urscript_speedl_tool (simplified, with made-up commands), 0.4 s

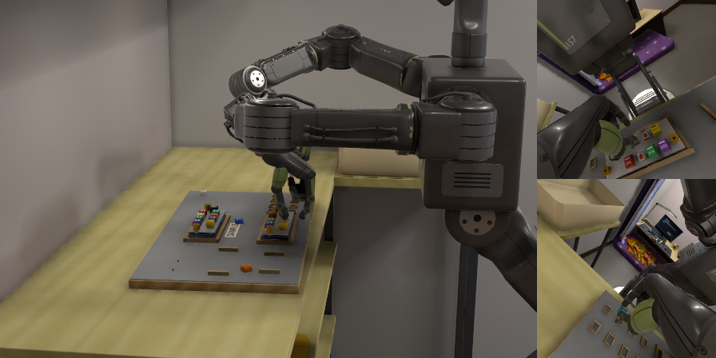R 55 490 1948, -1 100 4, 100 1 7, 2, tips 16 35 124, 16 59 126, 7 45 65, -10 42 58, -22 41 52. L 50 522 1709, -2 100 -8, -100 -2 6, 9, tips 15 -30 124, 15 -64 125, 6 -43 73, -10 -40 66, -21 -38 59. Base. Camera 581, 0 26 97, 100 0 0

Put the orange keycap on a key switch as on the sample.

right: speedl(in_tool([0.000, 0.000, 0.000, 0.00, 0.00, 0.00]), a=5)
right: rq_move(254)
right: set_thumb([0.000, 0.000, 0.000])
right: set_index([0.000, 0.000, 0.000])
right: set_middle([0.000, 0.000, 0.000])
right: set_ring([0.000, 0.000, 0.000])
right: set_little([0.000, 0.000, 0.000])
left: speedl(in_tool([0.068, 0.026, -0.054, 0.04, -0.01, -0.61]), a=5)
left: rq_move(218)
left: set_thumb([0.000, 0.007, 0.000])
left: set_index([-0.002, -0.011, 0.000])
left: set_middle([0.000, 0.000, 0.000])
left: set_ring([0.000, 0.000, 0.000])
left: set_little([0.000, 0.000, 0.000])
set_base([0.000, 0.000, 0.000])
